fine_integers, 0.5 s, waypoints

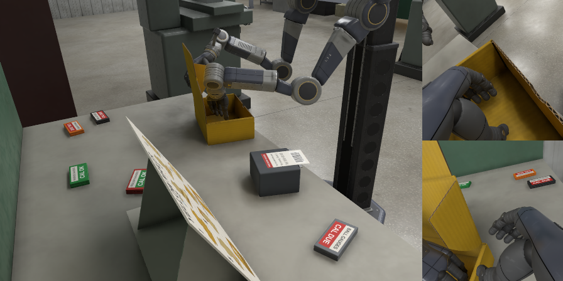R 555 -121 935, 7 77 -64, 100 -8 1, 52, tips 16 15 124, 21 82 125, 4 83 125, -13 83 122, -28 85 110. L 499 7 828, -15 -1 -99, 15 99 -4, 48, tips 16 -16 124, 21 -78 126, 4 -79 125, -13 -82 121, -27 -83 109. Base. Camera 837 1224 1380, -20 -87 -46, -97 25 -6
55540,-12070,93471,-17755,-16417,-8434,5238,1582,1512,12410,2108,8236,12538,388,8263,12521,-1265,8287,12196,-2773,8496,10966,49869,670,82761,-2256,-29789,369,4831,1584,-1562,12403,2063,-7839,12551,413,-7947,12530,-1291,-8152,12142,-2725,-8312,10943,0,0,0

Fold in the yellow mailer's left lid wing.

45507,-11701,93981,-16737,-19601,-6012,5036,1501,1612,12430,2090,7939,12538,374,8006,12522,-1233,8015,12197,-2772,8202,10967,48498,5945,91553,-159,-29989,444,5281,1513,-1257,12404,2063,-8039,12551,415,-8149,12534,-1271,-8213,12143,-2720,-8384,10944,-17,16,1
